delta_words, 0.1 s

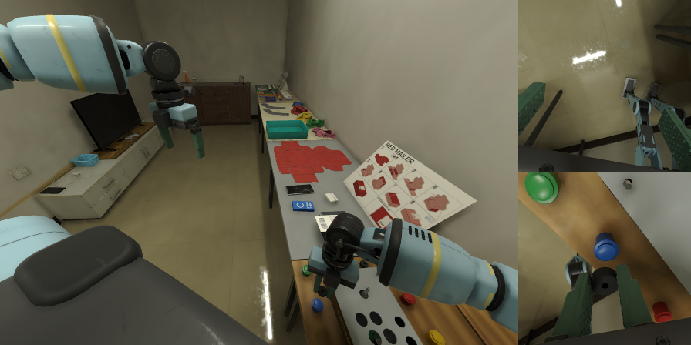R 177 547 194, -9 98 -20, 92 1 -39, 24. L -211 234 434, 0 100 0, 89 0 -45, 110. Base. Camera 647, 0 59 81, 100 0 0

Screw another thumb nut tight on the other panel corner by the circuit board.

R right 22 up 14 near 51 ccw 7 close 6 L right 1 up 1 near 1 tipaway 0 B500500500
